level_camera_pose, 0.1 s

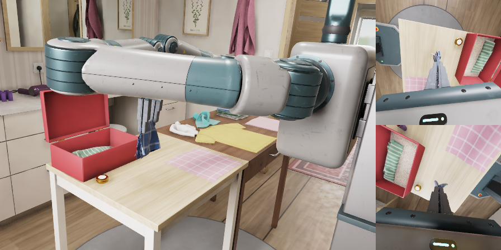R -101 300 1019, -11 99 -2, 94 10 -31, 3. L -129 311 930, -7 99 15, -94 -11 31, 3. Base. Camera 534, 2 30 95, 100 -7 0
R475575505489599498594510469003 L468578482493599515406489531003 B500500500

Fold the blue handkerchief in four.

R475575505489599498595510469000 L468577483493599514406489531000 B504507501
